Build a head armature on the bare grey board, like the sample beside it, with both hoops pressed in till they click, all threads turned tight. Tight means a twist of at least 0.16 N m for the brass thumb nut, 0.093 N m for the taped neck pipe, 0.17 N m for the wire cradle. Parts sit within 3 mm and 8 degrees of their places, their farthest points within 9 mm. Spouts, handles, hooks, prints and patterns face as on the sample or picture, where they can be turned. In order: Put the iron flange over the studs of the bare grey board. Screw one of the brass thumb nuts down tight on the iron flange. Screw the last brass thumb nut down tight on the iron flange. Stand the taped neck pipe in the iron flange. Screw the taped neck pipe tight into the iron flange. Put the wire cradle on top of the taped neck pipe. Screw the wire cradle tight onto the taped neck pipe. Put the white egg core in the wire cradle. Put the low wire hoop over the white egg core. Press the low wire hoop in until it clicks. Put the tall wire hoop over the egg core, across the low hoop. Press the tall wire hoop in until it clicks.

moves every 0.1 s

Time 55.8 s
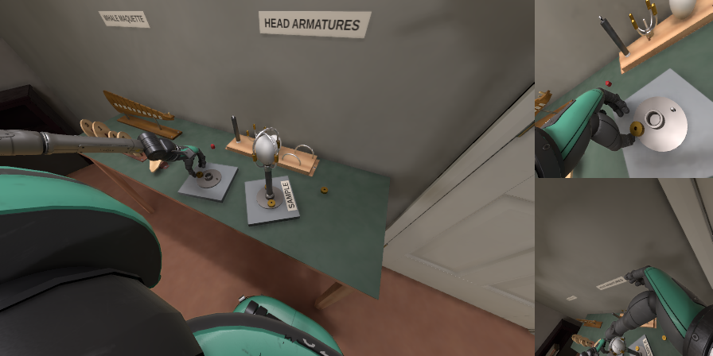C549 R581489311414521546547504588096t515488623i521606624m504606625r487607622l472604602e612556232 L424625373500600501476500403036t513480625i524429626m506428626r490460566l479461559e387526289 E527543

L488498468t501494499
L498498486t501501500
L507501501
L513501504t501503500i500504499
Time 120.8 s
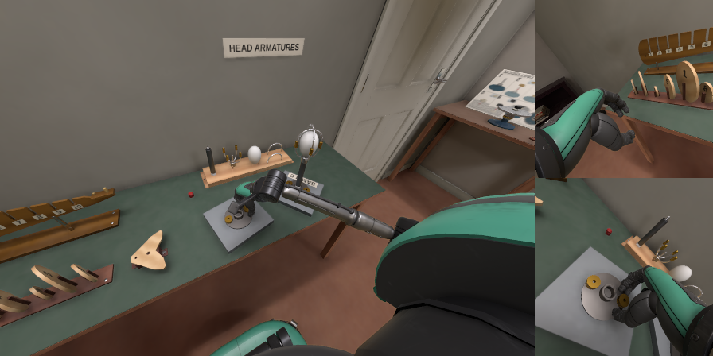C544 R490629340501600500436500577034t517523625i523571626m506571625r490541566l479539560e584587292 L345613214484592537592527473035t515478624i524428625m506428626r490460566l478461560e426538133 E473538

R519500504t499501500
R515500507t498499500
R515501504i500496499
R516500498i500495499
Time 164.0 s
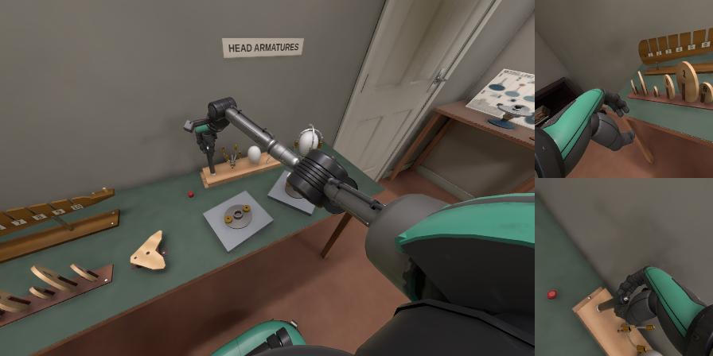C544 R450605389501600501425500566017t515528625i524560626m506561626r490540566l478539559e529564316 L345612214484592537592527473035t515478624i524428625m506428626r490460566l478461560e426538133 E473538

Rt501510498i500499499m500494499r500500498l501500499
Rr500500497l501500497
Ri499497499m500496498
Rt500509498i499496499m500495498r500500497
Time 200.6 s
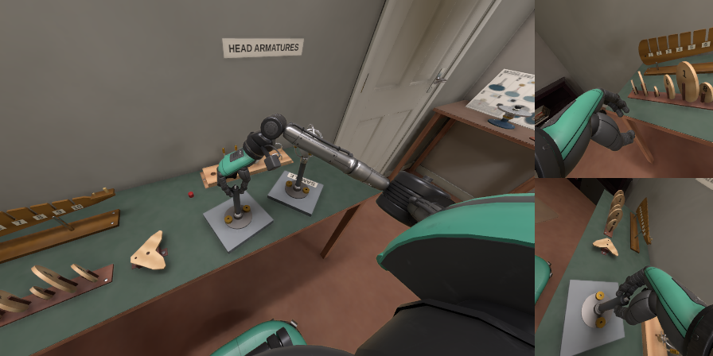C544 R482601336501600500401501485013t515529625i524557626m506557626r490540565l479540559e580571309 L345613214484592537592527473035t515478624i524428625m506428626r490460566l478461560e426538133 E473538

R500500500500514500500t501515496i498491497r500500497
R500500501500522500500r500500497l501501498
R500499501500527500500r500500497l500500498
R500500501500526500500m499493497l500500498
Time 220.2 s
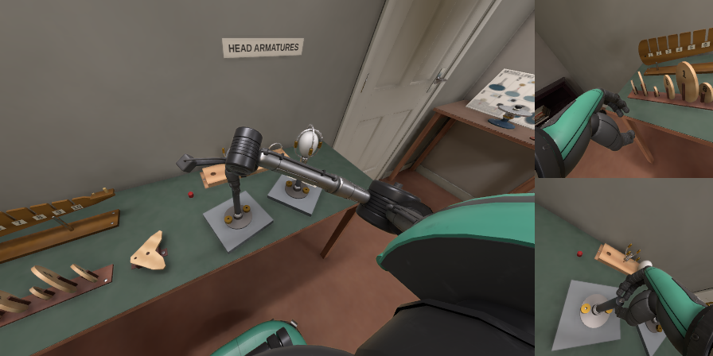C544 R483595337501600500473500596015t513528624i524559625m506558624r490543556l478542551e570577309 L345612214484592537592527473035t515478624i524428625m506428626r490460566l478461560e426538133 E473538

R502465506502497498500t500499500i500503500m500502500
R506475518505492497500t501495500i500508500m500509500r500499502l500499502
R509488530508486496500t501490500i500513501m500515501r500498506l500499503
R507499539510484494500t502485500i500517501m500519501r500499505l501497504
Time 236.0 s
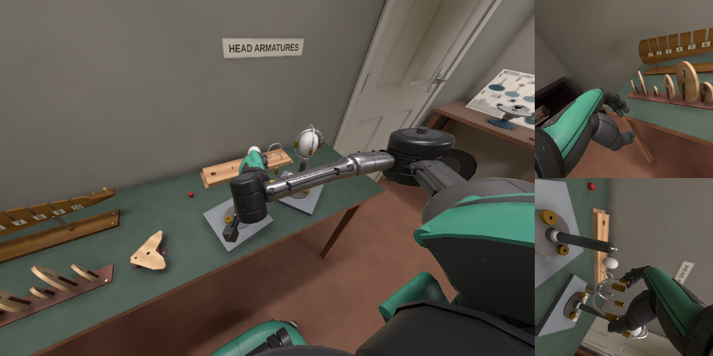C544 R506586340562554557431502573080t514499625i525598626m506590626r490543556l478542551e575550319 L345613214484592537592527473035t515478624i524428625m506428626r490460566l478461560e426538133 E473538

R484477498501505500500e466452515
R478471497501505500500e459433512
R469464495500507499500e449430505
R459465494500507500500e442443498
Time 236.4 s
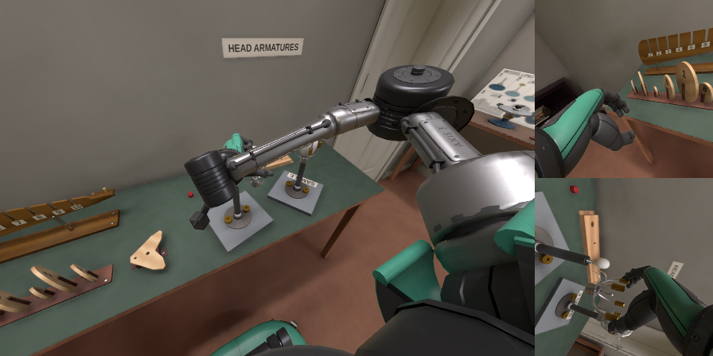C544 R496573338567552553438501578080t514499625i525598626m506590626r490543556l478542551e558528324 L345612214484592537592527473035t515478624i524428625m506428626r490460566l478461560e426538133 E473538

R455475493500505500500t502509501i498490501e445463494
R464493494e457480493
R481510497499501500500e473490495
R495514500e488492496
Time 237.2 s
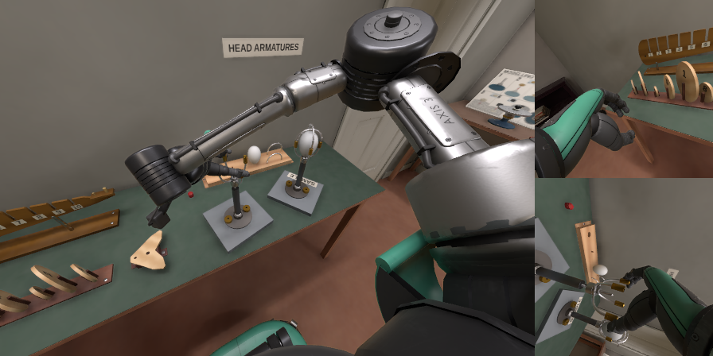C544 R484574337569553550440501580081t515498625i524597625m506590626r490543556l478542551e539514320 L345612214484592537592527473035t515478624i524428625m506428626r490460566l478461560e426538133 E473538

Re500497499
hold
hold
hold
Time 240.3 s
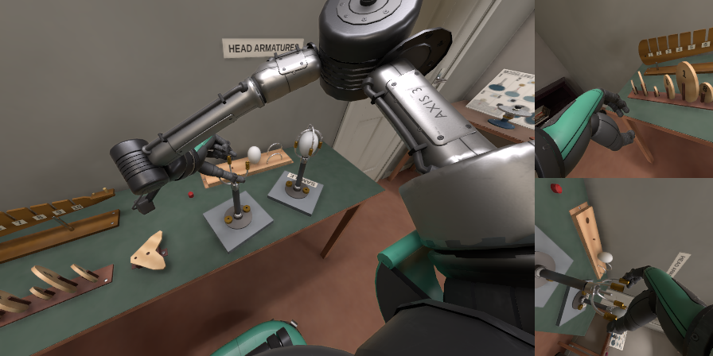C544 R484577337578555530464501593082t516497625i525598626m506590626r490543556l478542551e529509316 L345613214484592537592527473035t515478624i524428625m506428626r490460566l478461560e426538133 E473538

R499499499500497512500t500499500i500502500m500502500e511484496
R499496497500495516500t500499500i500502500m500503500
R499494496500495518500t500498500i500503500m500504500
R498492496500495519500t500497500m500505500r500500501l500500501
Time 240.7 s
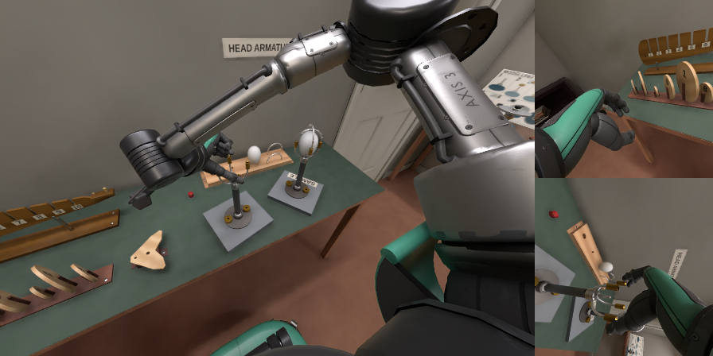C544 R483575336562570535458492591088t516494625i525602626m506594626r490543556l478542551e536504316 L345612214484592537592527473035t515478624i524428625m506428626r490460566l478461560e426538133 E473538

R499494497500495519500m500509500r500499504l500498504
R497494496501495520500i499499500r500497505l500499503e527497502
R494494496501496520500r500498506l501498505e523498501
R489494498500495520500r500499503l500500503e522504503
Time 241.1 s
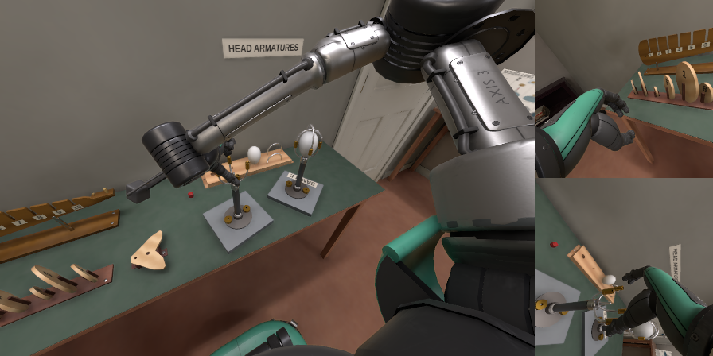C544 R480574335539584539457479588094t516493625i524601626m506602626r490540561l478540555e547503317 L345612214484592537592527473035t515478624i524428625m506428626r490460566l478461560e426538133 E473538

R487495503500495519500i500501500r500500502l500500503e522512506
R487495507500495520500t499499500r500500502l500500502e523512505
R488496510500495520500
R489495510501495520500r500500502
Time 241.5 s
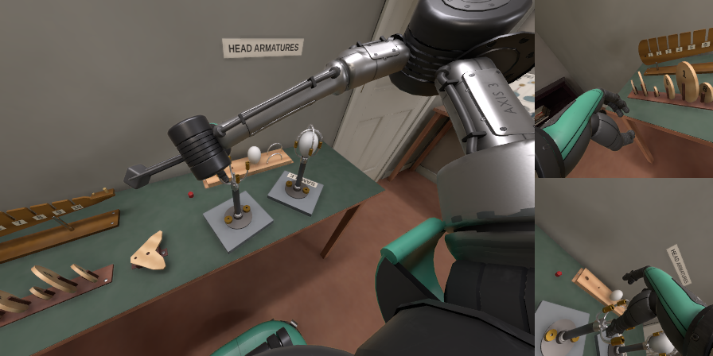C544 R474572338511590541458467584095t515492624i524602626m506602626r490540564l478540558e556507318 L345613214484592537592527473035t515478624i524428625m506428626r490460566l478461560e426538133 E473538

R490495511501495520500r500500502l500500501
R492496512501495520500r500500502
R493497515500495519500
R494499520500496512500l501499501e518510500
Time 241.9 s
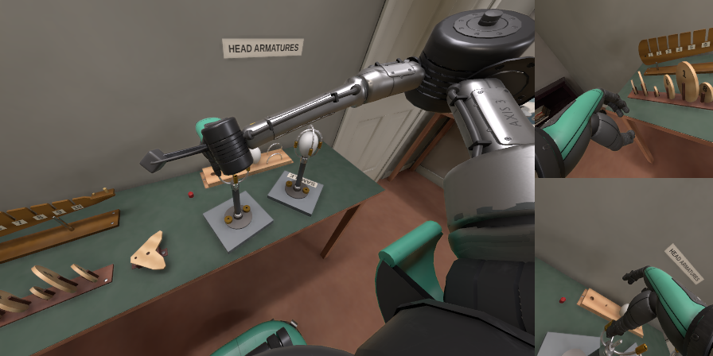C544 R469571343485590541462456581096t514491624i524602626m506602626r490540566l478540559e566513319 L345613214484592537592527473035t515478624i524428625m506428626r490460566l478461560e426538133 E473538

R495500525500497505500e508504499
R501500529501498501500
R508499530500498500500t501502501
R519500526500498500500
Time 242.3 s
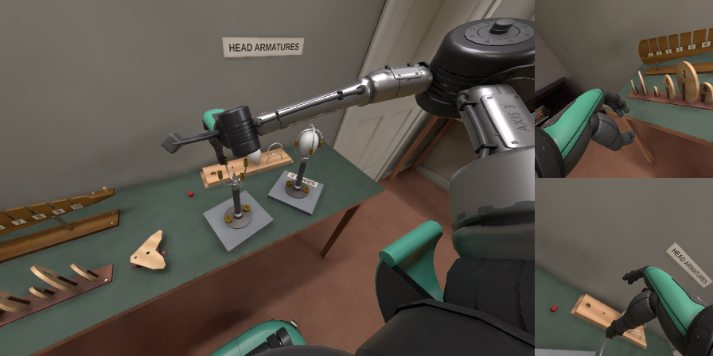C544 R470571354482590541460456580096t515491624i524602626m506602626r490540566l479539559e571514318 L345612214484592537592527473035t515478624i524428625m506428626r490460566l478461560e426538133 E473538

R527500519500498500500
R532500508500498500500e536509488
R532499499500497500500e536509485
R529500488t499500500e535508484
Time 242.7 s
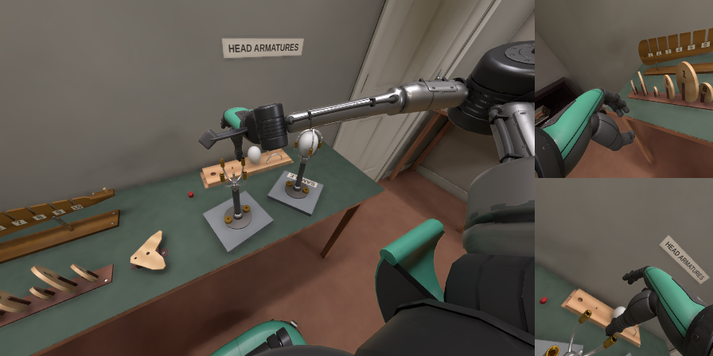C544 R482571357481590540458456579094t516493625i524602626m506602626r490540566l479539559e584518314 L345613214484592537592527473035t515478624i524428625m506428626r490460566l478461560e426538133 E473538

R525500479500497500500e529510484
R517501471500498500500e521508488
R507499468500498500500t499498499e513502493
R495501467500497500500t499498499
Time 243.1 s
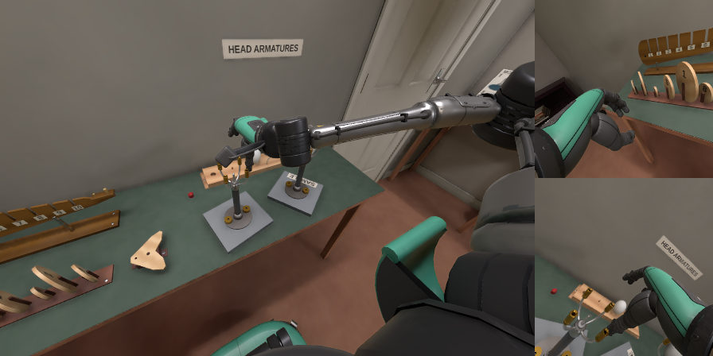C544 R488571345479589540455455577093t515493625i524602626m506602626r490540566l479539559e593521309 L344613214484592537592527473035t515478624i524428625m506428626r490460566l478461560e425538133 E473538

R486501470t499497499
R476500476500498500500
R470500484500498500500
R466500494500497500500e463485515
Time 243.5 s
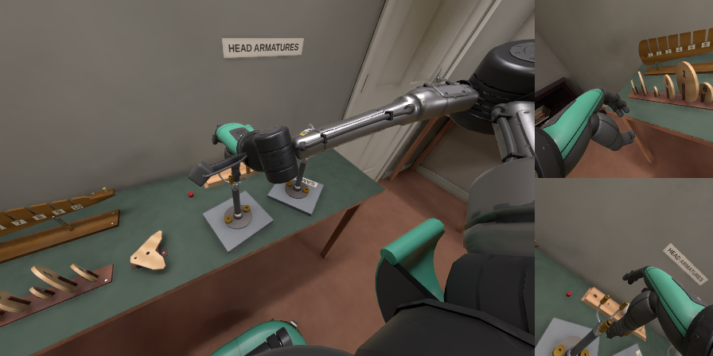C544 R478571337478589539453455576096t513491624i524602626m506602626r490540566l479539559e584518314 L345612214484592537592527473035t515478624i524428625m506428626r490460566l478461560e426538133 E473538

R467500504500497500500t502500500
R471499515
R477500524499498500500t502501501
R486499530500497500500
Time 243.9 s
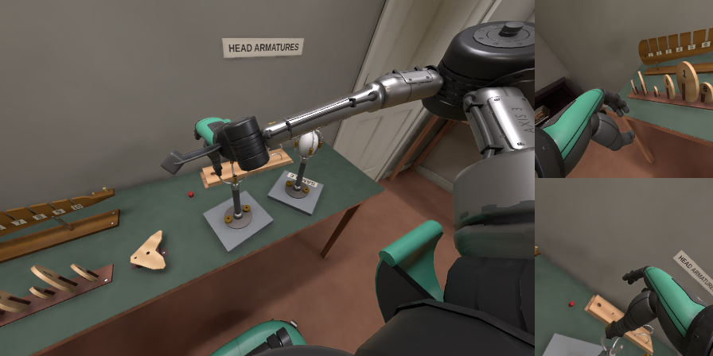C544 R467571343477590538450456574096t515489624i524602626m506602626r490540566l479539559e573515318 L345612214484592537592527473035t515478624i524428625m506428626r490460566l478461560e426538133 E473538

R496500532e504502500
R508499531500498501500t501503501e514503496
R517499528500498501500e522504493
R526500520500497500500t500503501
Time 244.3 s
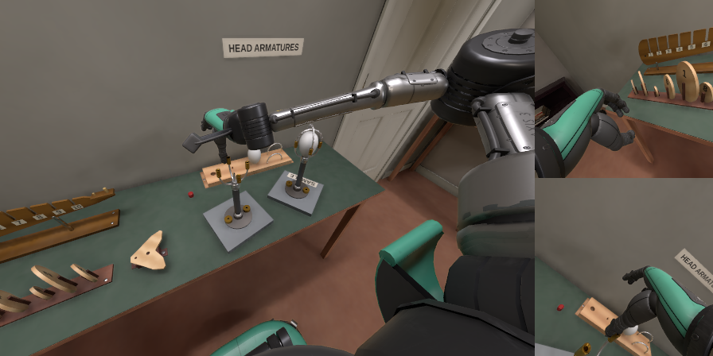C544 R471571355476590537448456573095t517492624i524602626m506602626r490540566l479539559e577516317 L345613214484592537592527473035t515478624i524428625m506428626r490460566l478461560e426538133 E473538

R531500512
R532500500500498500500t499501500
R531500490501498500500t498500500
R525500480500497500500
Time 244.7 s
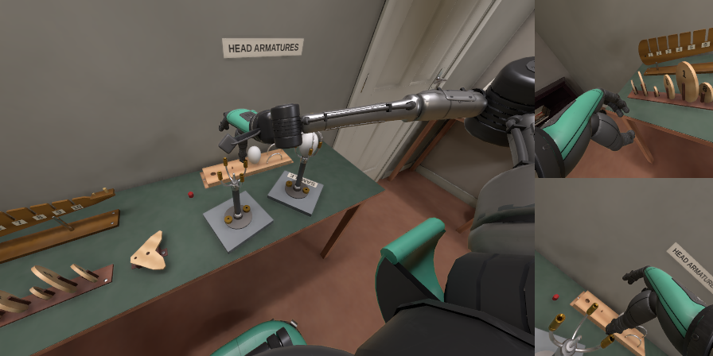C544 R483572354474589537445455571093t516494625i524602626m506602626r490540566l479539559e591521310 L345613214484592537592527473035t515478624i524428625m506428626r490460566l478461560e426538133 E473538

R519500473500497500500
R508500468500497500500t499498500
R499500466500498500500t499498499
R487500469499498500500t499498499
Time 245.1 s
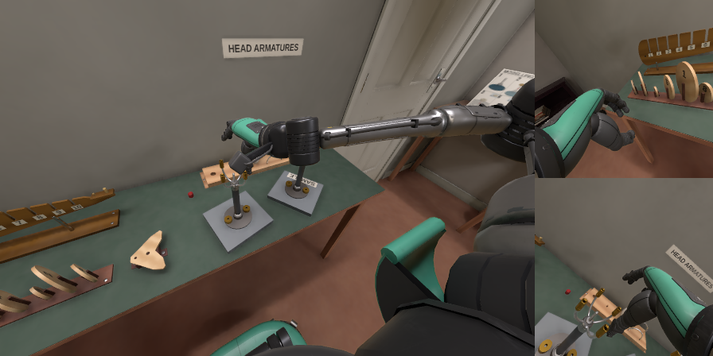C544 R485571341473589536443455569095t514492624i524602626m506602626r490540566l479539559e598525306 L345612214484592537592527473035t515478624i524428625m506428626r490460566l478461560e425538133 E473538

R478500474499498500500
R470500483500497500500t501499500e468485519
R467500492500497500500e464482518
R467500503500497500500t502500500e465486516
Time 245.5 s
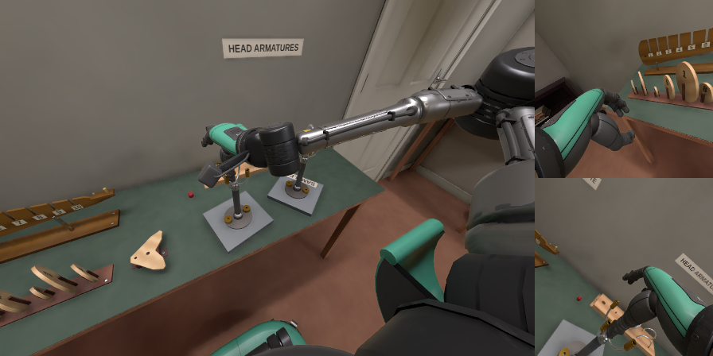C544 R474571336472589535441455567096t513491624i524602626m506602626r490540566l479539559e587519313 L345612214484592537592527473035t515478624i524428625m506428626r490460566l478461560e426538133 E473538

R470501512
R476498522500498500500t502501500
R484500528500498500500t502501500
R495499532500497501500
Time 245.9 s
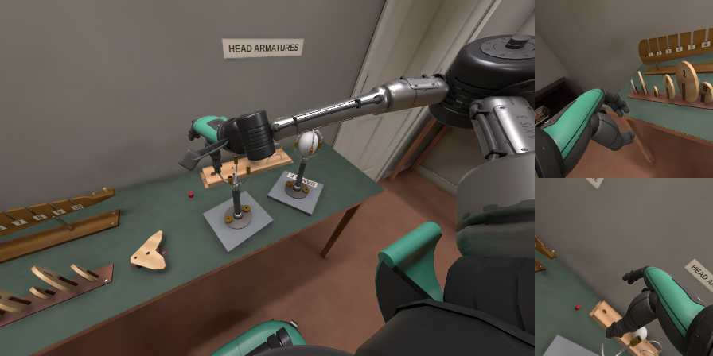C544 R465572345471590534438456565096t516491624i524602626m506602626r490540566l479539559e578517317 L345613214484592537592527473035t515478624i524428625m506428626r490460566l478461560e426538133 E473538

R505500532500497501500e507503497
R516500529t500502501e517502493
R524499523501498500500
R530500512501497500500
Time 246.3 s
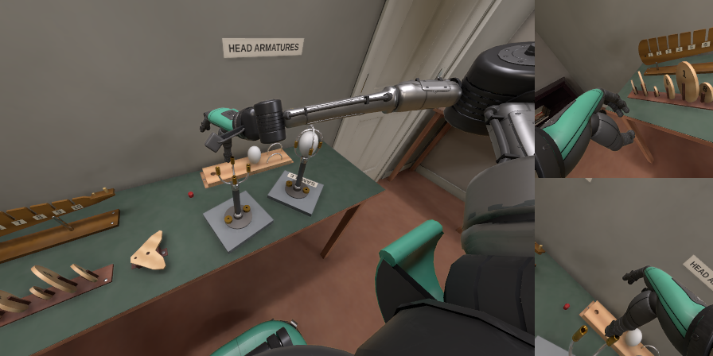C544 R472572355470589533436455563095t517492624i524602626m506602626r490540566l479539559e583519314 L345612214484592537592527473035t515478624i524428625m506428626r490460566l478461560e426538133 E473538

R533500503500497500500
R532500491t498500500e535518481
R528499482500498500500
R520501473500497500500t498499500
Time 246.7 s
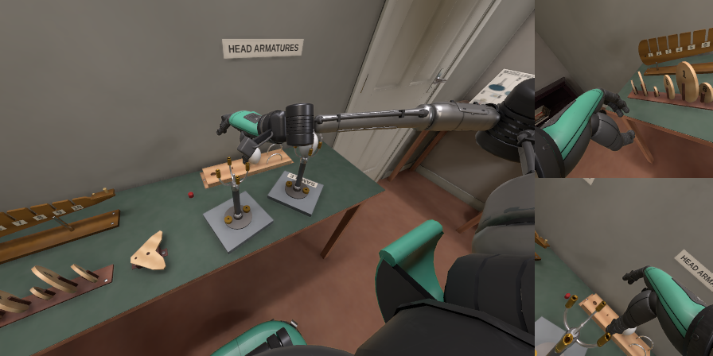C544 R483572351468589532435455561094t515493625i524602626m506602626r490540566l479539559e597525307 L345613214484592537592527473035t515478624i524428625m506428626r490460566l478461560e426538133 E473538

R511500469
R499500467500498500500t499499500
R490500468500498500500t500499500
R485501475499497499500
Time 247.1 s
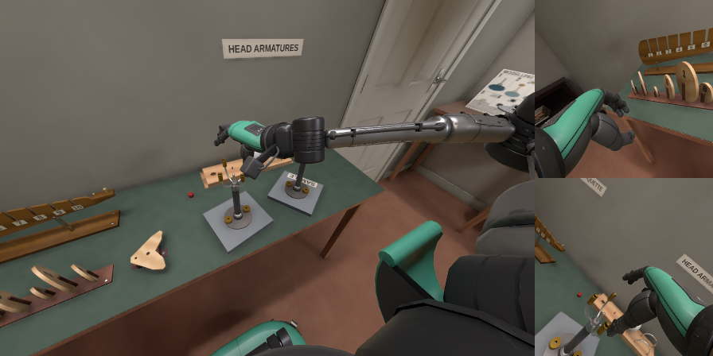C544 R482572338467589531433455559094t514492624i524602626m506602626r490540566l479539559e600528304 L345613214484592537592527473035t515478624i524428625m506428626r490460566l478461560e425538133 E473538

R486500484t501498500
R491500493500499500500
hold
Rt501500500
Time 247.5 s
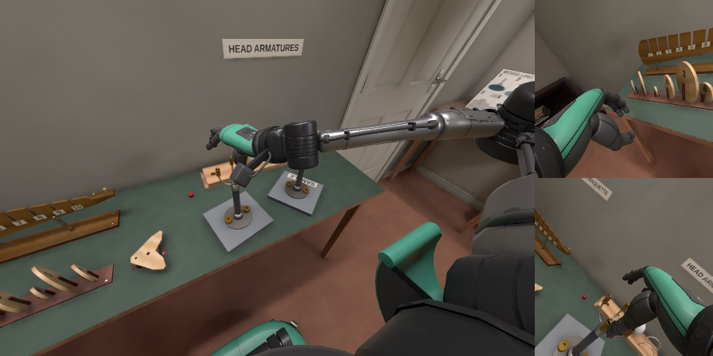C544 R479572335467589530432455558096t514491624i524602626m506602626r490540566l479539559e597526307 L345613214484592537592527473035t515478624i524428625m506428626r490460566l478461560e426538133 E473538

hold
hold
hold
hold
hold
Rt501501501
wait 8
R504504502495499495500i500497500m500495500e498492499
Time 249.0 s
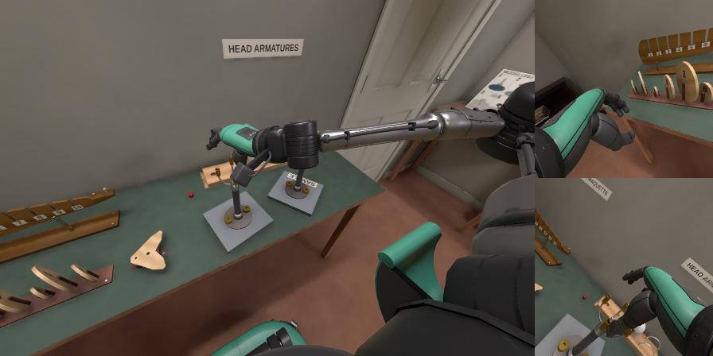C544 R480572335467589530432455558095t515492624i524602626m506602626r490540566l479539559e597526307 L345613214484592537592527473035t515478624i524428625m506428626r490460566l478461560e426538133 E473538

R507508504491499489500i500491500m500490500
R505508504489499486500i500490500m500489500
R501509502488499485500i500491499m500489500
R499508501487500485500i500497500m500495500
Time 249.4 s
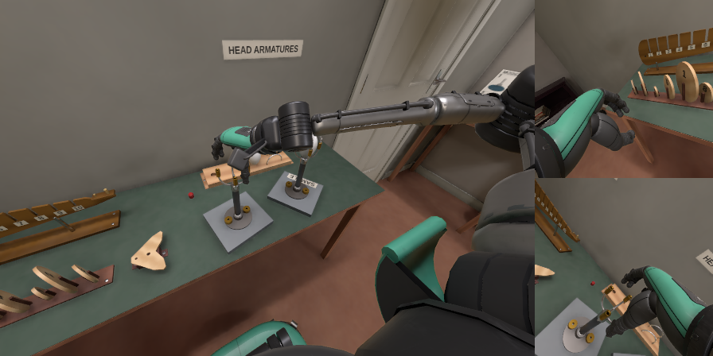C544 R482576336482597517425476562084t515492624i524591626m506590626r490540566l479539559e593521309 L344613214484592537592527473035t515478624i524428625m506428626r490460566l478461560e425539133 E473538

R499508501487500485500i500497500m500496500
R498507501489500487500t500505501e478482508
R498505502492500490500t500519503i499491500m500492499r500500498l500500498
Rt500504500i500498500m500499500r499500500l500500501
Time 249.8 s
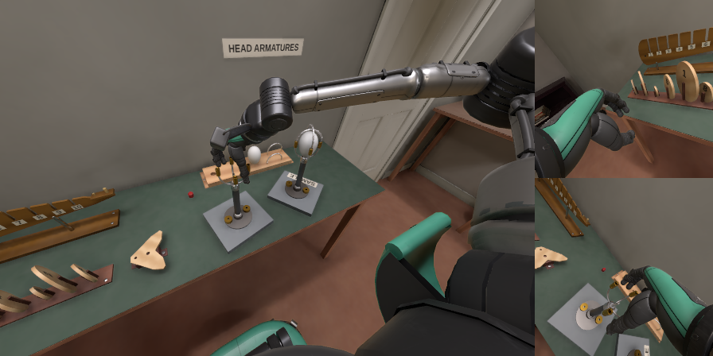C544 R482579336500600502423499564073t515498626i524587626m506585625r490540566l479539559e585513312 L345612214484592537592527473035t515478624i524428625m506428626r490460566l478461560e426538133 E473538

Rt500505499m500501500l500500501
R501500500500500500500t500502498r500500501l500500501
Rt500506499
R500500500t500512501i500492500m500493499r500500499l500500499
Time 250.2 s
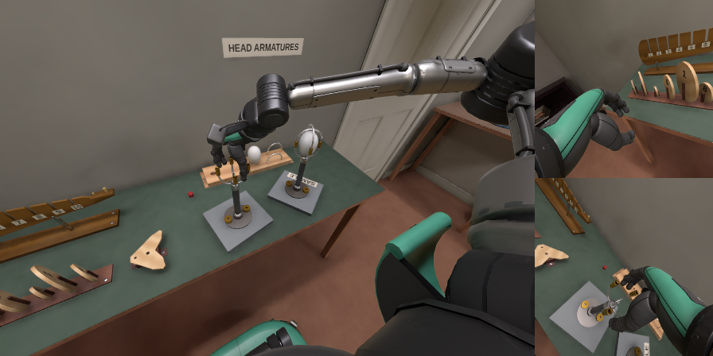C544 R482579336502600501423501564066t515505625i524586626m506586625r490540566l479539560e584513312 L345612214484592537592527473035t515478624i524428625m506428626r490460566l478461560e426538133 E473538

Rt500500499i500500499m500501500r500501500l501500500
Rt500506500i500498500m500498500
Rt500497499i500504500m500504500r500500501
Rm500502500
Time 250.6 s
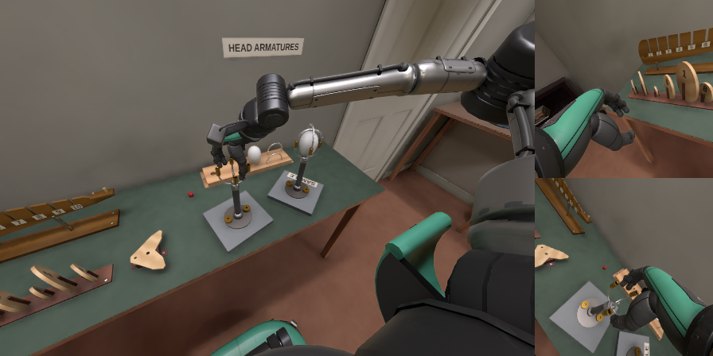C544 R482579336502600501423501564059t515511625i524584626m506584625r490541566l479539560e584513312 L345612214484592537592527473035t515478624i524428625m506428626r490460566l478461560e426538133 E473538

R500500500500507500500
R499499501499519500500
R498499501500529500500t500499500
R498499501500535500500e474485506
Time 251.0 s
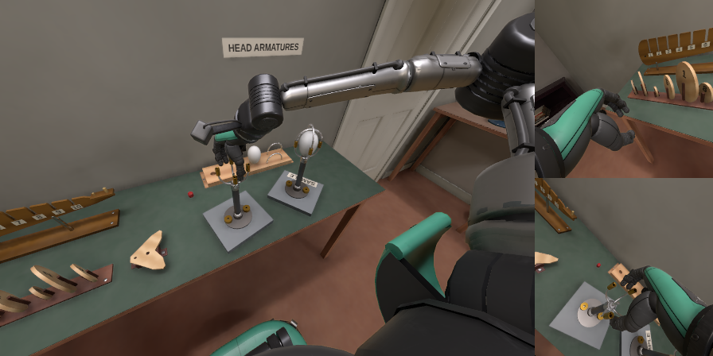C544 R482579336502600500439501579063t515508624i524586626m506586625r490540566l479539560e581511313 L345612214484592537592527473035t515478624i524428625m506428626r490460566l478461560e426538133 E473538

R499500501500537500500
R500500502500538500500
R500500502500538499500e462488506
R500500502500538499500
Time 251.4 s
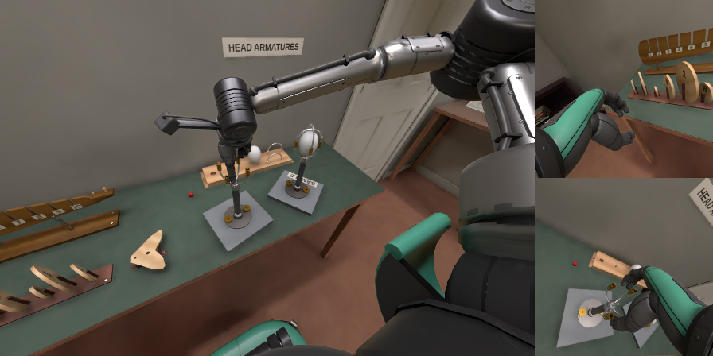C544 R482578337501600499486501599064t515507624i524586626m506586625r490540566l479539560e568506316 L345612214484592537592527473035t515478624i524428625m506428626r490460566l478461560e426538133 E473538

R500500501500538499500e461490503
R500500501500538499500
R500499501500534499500
R500500501500529499500t503500500
